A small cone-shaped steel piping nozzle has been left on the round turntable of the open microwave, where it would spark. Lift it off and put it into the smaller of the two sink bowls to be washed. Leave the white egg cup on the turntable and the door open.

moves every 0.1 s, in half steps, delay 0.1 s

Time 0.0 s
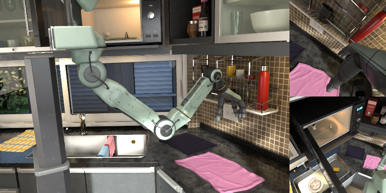C511 R604589560500600500590500543115t519487648i527625649m505626650r484626645e517588527

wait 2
Re496496498
R500502500e493492498
Re489490496
Re486486496
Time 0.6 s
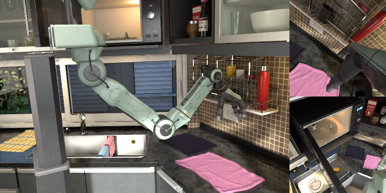C511 R605589560500600500590500543115t519487648i527625649m505626650r484626645e516587526

Re483482496
Re483480496
Re483480496
Re483478496
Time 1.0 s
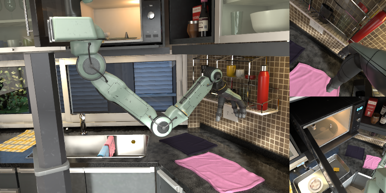C511 R604589560500600500590500543115t519487648i527625649m505626650r484626645e513582526

Re483476496
Re483478496
Re486480496
R500498500e489482496
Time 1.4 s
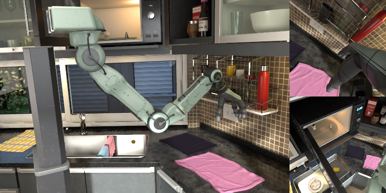C511 R605589560500600500590500543115t519487648i527625649m505626650r484626645e509577525

Re490486498
hold
hold
hold
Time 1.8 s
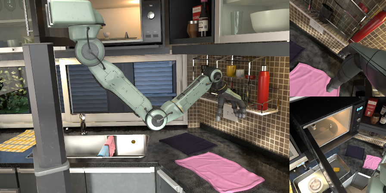C511 R605589560500600500590500543115t519487648i527625649m505626650r484626645e508576524

hold
hold
Ri499500500m500497500
Ri497500500m500477497r500485501
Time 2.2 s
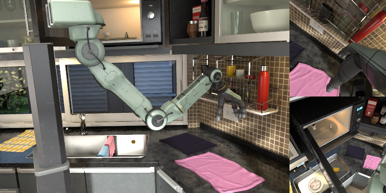C511 R605589560500600500590500543115t519487648i527625649m505626650r484626645e508576524

Ri495500500m501444479r500454492
Ri494500499m502436451r502429461
Rm502457448r503443442
Rm502485465r503474451
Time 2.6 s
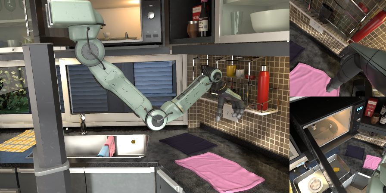C511 R605589560500600500590500543089t519487647i522623649m506568626r484574633e508576524

Rm501497487r501495476
Rm500499496r500499492
R498498501t500501500i499501500m500500498r500501494
R485488507502502496500t500504501i499497500r500501496
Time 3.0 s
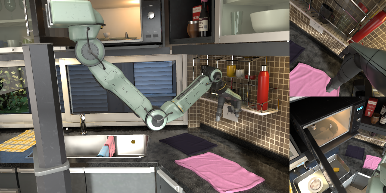C511 R605589560500600500590500543080t520487648i520620650m508552590r486547583e508576524

R465474517503508492500t500507501i500494500
R444458524504512489500t500509501i500491500
R433446529504512486500t500510500i500491499
R425440536505514485500t500510500i500490500
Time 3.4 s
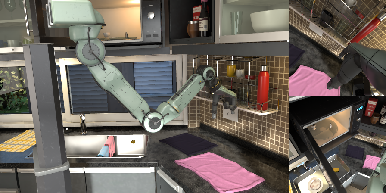C511 R596582564507600502592492537067t520496649i520611650m508553589r487549580e500581527

R424438537507516483500t500510500i500490500
R422436536507514483500t500511500i500490500
R422434536508514485500t500511500i500490500
R424432537508514485500t500511500i500490500
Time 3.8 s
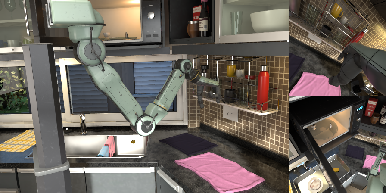C511 R580568572521598506594478526047t520510649i520598650m508553589r487549580e491585533

R424432537508514485500t500510500i500495500
R424432537507514486500t500509500i500495500
R427432537507514486500t500504499i500493499r500500499
R427430537508512485500t500498500i499500500r500499500
